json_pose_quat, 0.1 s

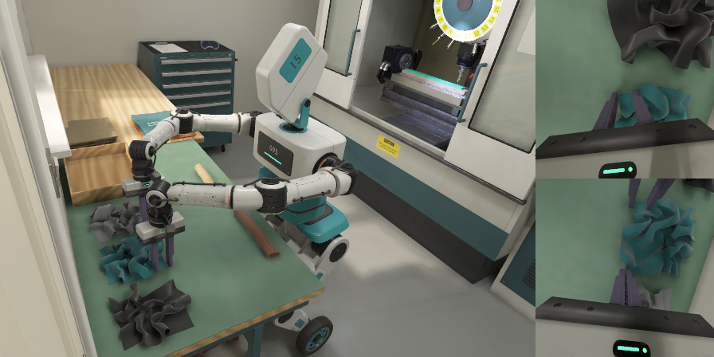R 586 -92 44, 7 17 -98, 100 -1 7, 2. L 604 80 14, 3 0 -100, 100 7 3, 32. Base. Camera 878 895 837, -54 -67 -51, -81 58 8
{"right": {"position": [0.586, -0.092, 0.044], "rotation": [0.036, -0.707, -0.701, -0.087], "gripper": 0.002}, "left": {"position": [0.604, 0.080, 0.014], "rotation": [0.012, 0.684, 0.730, 0.009], "gripper": 0.032}, "base": [0.000, 0.000, 0.000]}

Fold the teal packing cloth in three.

{"right": {"gripper": 0.001}, "left": {"position": [0.606, 0.080, 0.012], "rotation": [0.010, 0.683, 0.730, 0.008], "gripper": 0.030}}
